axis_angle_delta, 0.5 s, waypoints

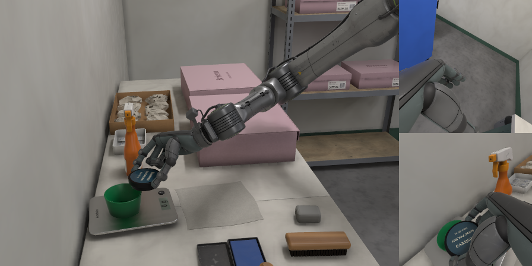R 530 -721 113, 72 -16 -68, -22 -98 -1, 54, tips 18 6 148, 18 103 149, 8 53 75, -12 51 67, -26 50 60. L 599 517 271, 75 -19 -63, -8 -98 19, 114, tips 18 13 147, 25 -124 148, 5 -124 149, -15 -125 145, -33 -123 122. Camera 1180 -6 650, -71 -58 -41, -63 78 -2

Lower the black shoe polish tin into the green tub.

right position: 4.5 -3.7 -0.9; rotation: -0.06 -0.02 -1.00 2.4; gripper: 3.9; thumb: 0.1 1.6 -0.1; index: 0.1 -1.6 0.0; middle: 0.0 0.0 0.0; ring: 0.0 0.0 0.0; little: 0.1 -0.1 0.0
left position: 0.0 0.0 0.0; rotation: -0.43 -0.90 -0.06 0.1
